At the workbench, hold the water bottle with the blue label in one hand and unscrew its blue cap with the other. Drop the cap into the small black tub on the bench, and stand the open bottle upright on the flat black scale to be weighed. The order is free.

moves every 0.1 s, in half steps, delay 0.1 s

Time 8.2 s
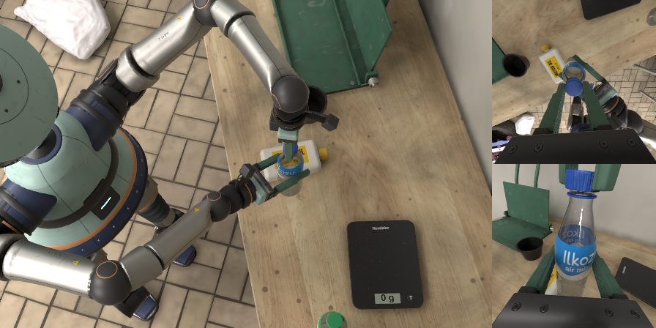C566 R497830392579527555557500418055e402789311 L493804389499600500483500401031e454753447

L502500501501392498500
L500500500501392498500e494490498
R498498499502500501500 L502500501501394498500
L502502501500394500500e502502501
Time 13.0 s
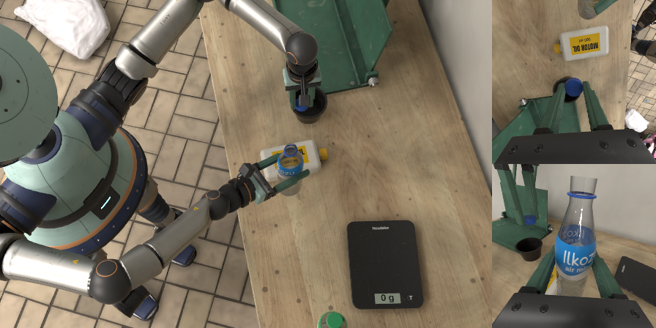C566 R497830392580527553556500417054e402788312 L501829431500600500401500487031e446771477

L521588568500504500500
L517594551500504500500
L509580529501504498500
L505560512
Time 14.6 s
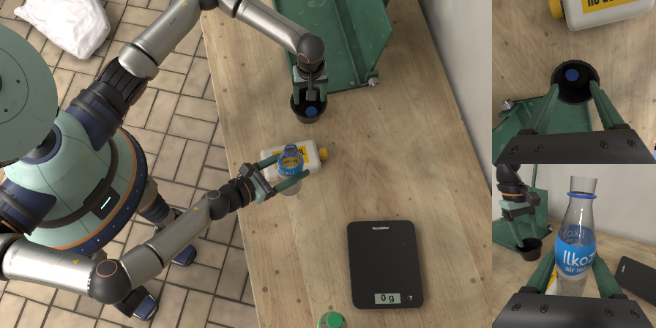C566 R497830392580527553556500417054e402788312 L506857448500600500400500491062e444786483

L500486497494502500500
L497460495486504501500
L490436487475506502500
L480420475462506504500
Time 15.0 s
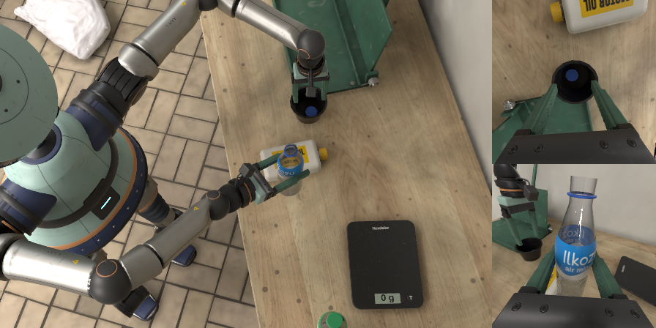C566 R497830392580527553556500417054e402788312 L505853447500600495400499493062e443789485

L467422461454508505500e486580507
L453436450452510504500
L446448440452510504500
L449454433452508504500
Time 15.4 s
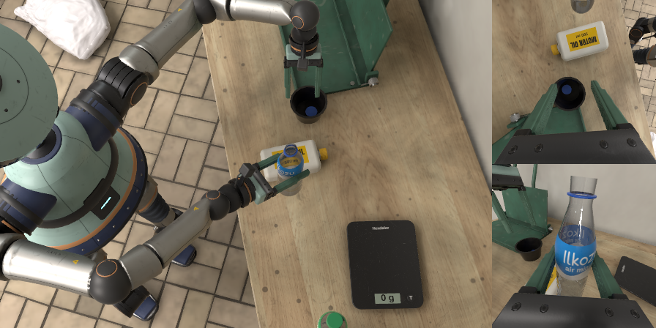C566 R497830392580527553556500417054e402788312 L499837439496593464400495499062e440806487

L460450429452508504500e486538498
L473436427451508503500e493510502
L491422427452506501500e507500495
L507408424450506500500e519488490
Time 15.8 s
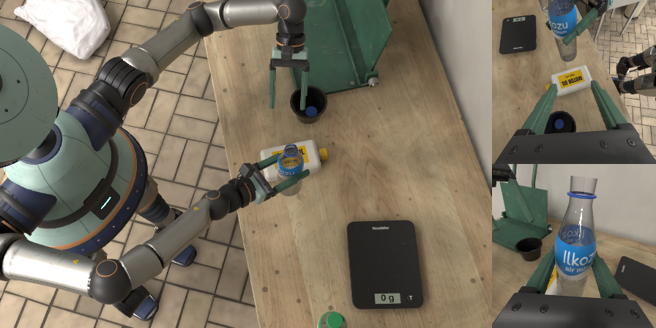C566 R497830392580527553556500417054e402788312 L490826424491574433400495507062e437816486

L516412416453506499500e526486485
L515426405457504501500e528488482
L512452397466502500500e527492481
L505482399477500499500e524504478
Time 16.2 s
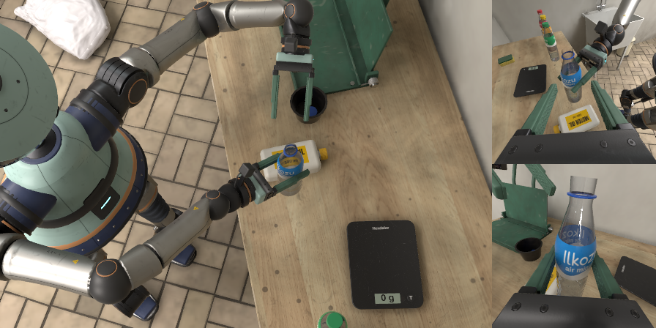C566 R497830392580527553555500417054e402788312 L492808405488548413401498513062e442813483

L497504414487500500500
L496514436
L497512461
hold
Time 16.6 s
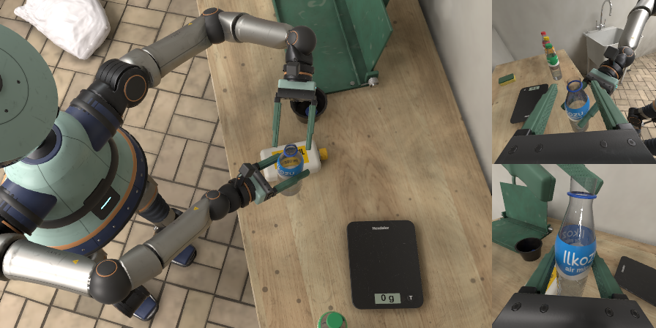C566 R497830392580527553555500417054e402788312 L493806387488538408401500513062e447814478

L500502497
hold
hold
hold
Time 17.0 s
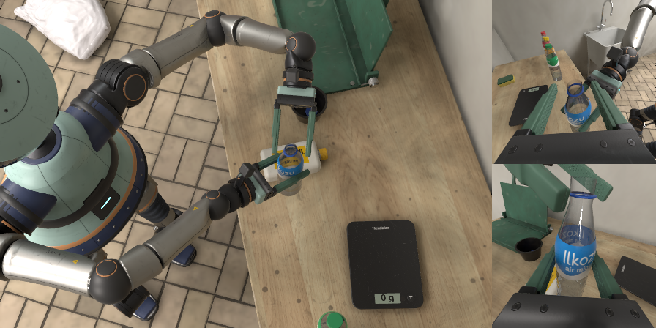C566 R497830392580527553556500417054e402788312 L492807385488538408401500513062e447815478

hold
L500502503
hold
hold
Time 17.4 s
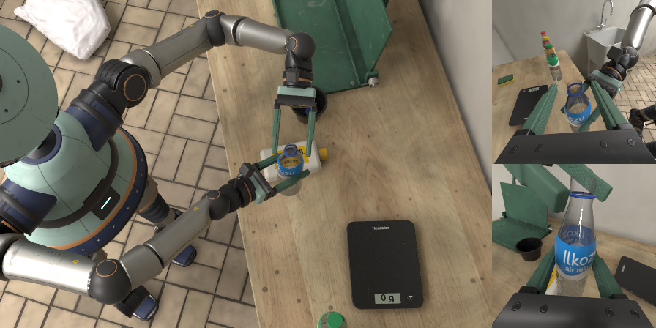C566 R497830392580527553556500417054e402788312 L492807385488538408401500513062e447815478

L500498500
hold
L500500500500500500495
L500500500
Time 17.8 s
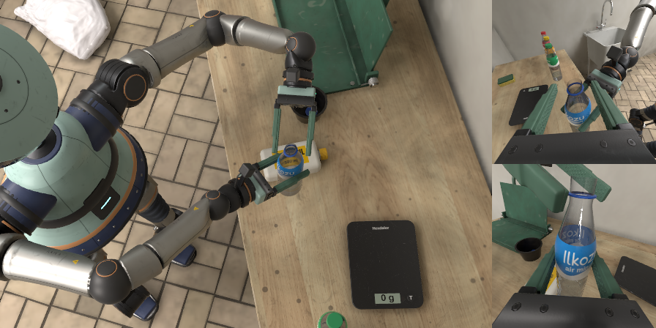C566 R497830392580527553556500417054e402788312 L492807385488538408401500513062e447815478

hold
L500500500500500500495
hold
L500500500500500500495
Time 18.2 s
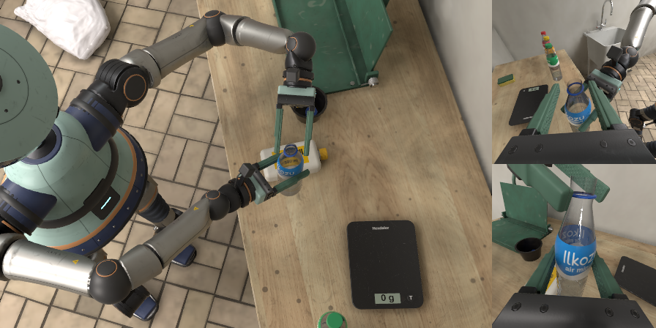C566 R497830392580527553556500417054e402788312 L493807385488538408401500513052e447815478

hold
L500500500500500500495
hold
L500500500500500500495
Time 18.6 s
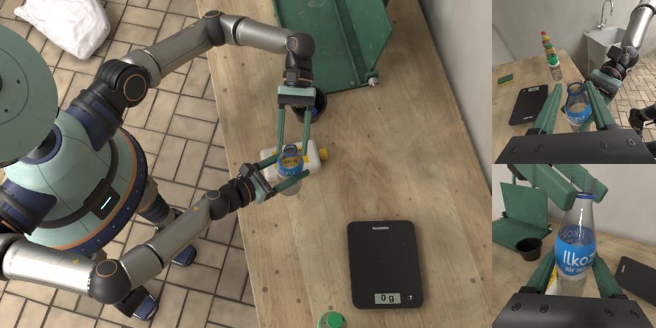C566 R497830392580527553556500417054e402788312 L493807385488538408401500513042e447815478

hold
L498500499500500500495
hold
L500500500500500500495
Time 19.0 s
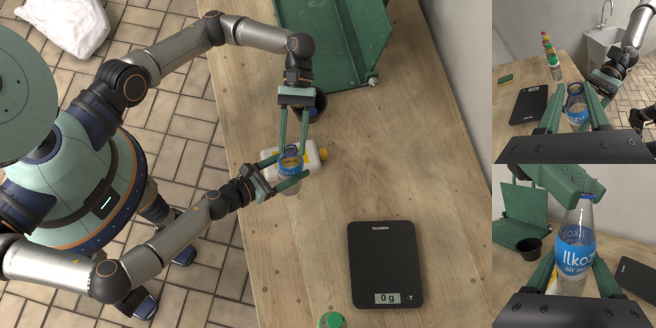C566 R497830392580527553556500417054e402788312 L492807385488538408401500513032e447815478

hold
L502498501498500499495
hold
hold
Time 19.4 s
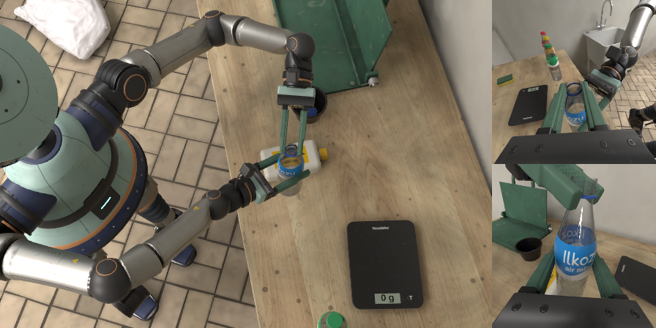C566 R497830392580528553555500417055e402788312 L492807385488538408401500513027e447815478

R497500500501498498504
R497500500501498498504
L502500501500500500500
R497500500500500500504
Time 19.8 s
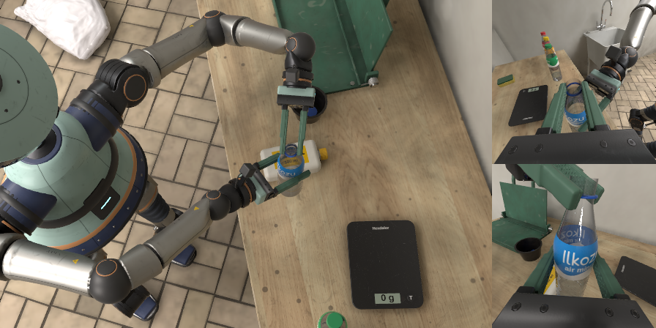C566 R497830392580528553555500417058e402788312 L492807385488537408401500513027e447815478

R497500500500500500504
R497500500500498497504
hold
R497498500500498497504
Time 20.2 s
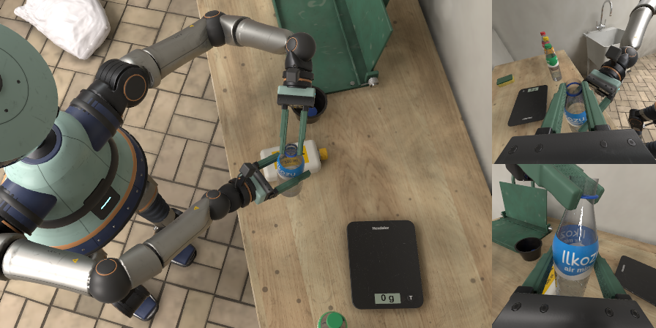C566 R497830392580528553555500417060e402788312 L492807385488537408401500513027e447815478

hold
R499500502
R499500502501500498504
hold
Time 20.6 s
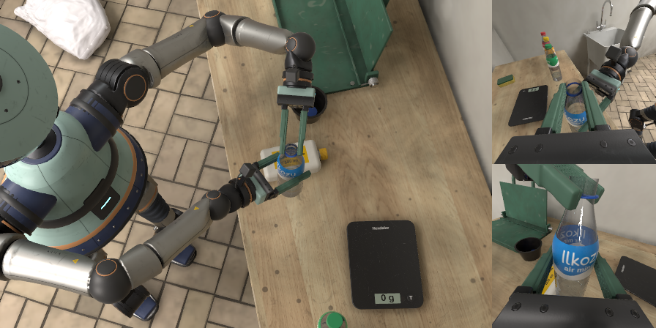C566 R497830392580528553556500417061e402788312 L492807385488537408401500513028e447815478

hold
R497500500498498499519
hold
R500500497501500498500
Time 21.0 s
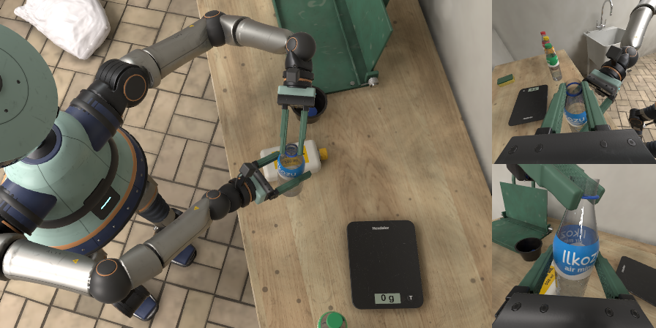C566 R497830392580528554556500417070e402788312 L492807385488538408401500513028e447815478

hold
R498500499
R493496496 L503496500500498500500
R485494490 L510494501500496500500
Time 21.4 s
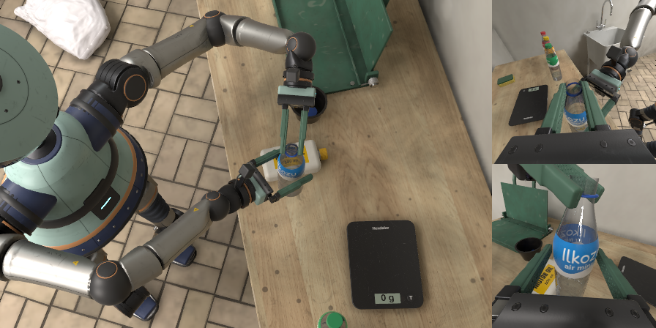C566 R497830392580527554556500417080e402789311 L492807385488538408401500513028e447815478

R474490481 L530486499500488500500
R467488474 L555482494500480500500
R460488466 L578482477498474499500
R458490459 L596488455498472499500
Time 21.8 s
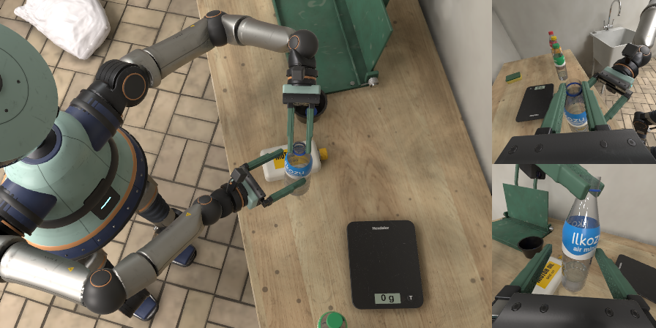C566 R491828388580527554556500417080e399786306 L499805385495538408400500505028e449814476

R470494456 L597498438497474500500
R484500460 L591506430497478500500
R498506472 L585514425499480502500
R507508482 L582516423500482500500
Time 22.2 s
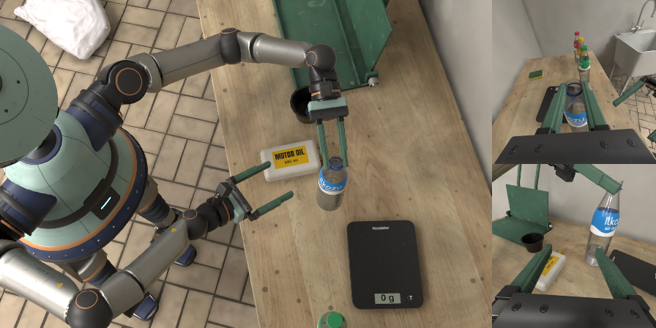C566 R485827379580527554556500417080e394784296 L519804372512537408401500487028e458816462

R508506491 L580520418500484500500
L577524421499484502500
L576528423497482500500
L572532428500484500500
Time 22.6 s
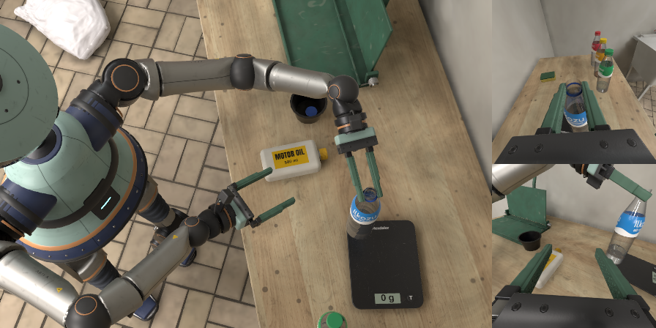C566 R486828377580527554556500417080e394786294 L536809355522537410403500476028e466815442

L558534441500486500500
L542532457500488500500
L525530477500492500500
L513524488500496500500
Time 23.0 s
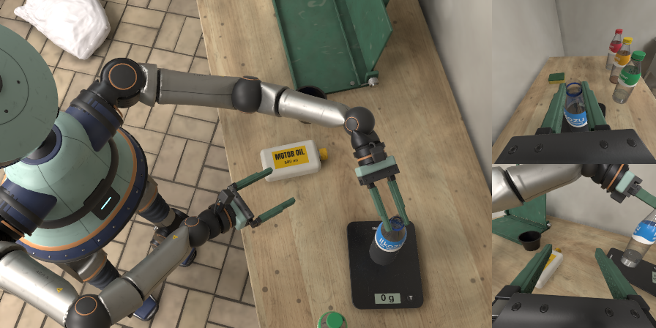C566 R486828377580527554556500417080e394786294 L548815342531537413406500466028e468812426

L504516495500498500500
L501506498
hold
L500500500
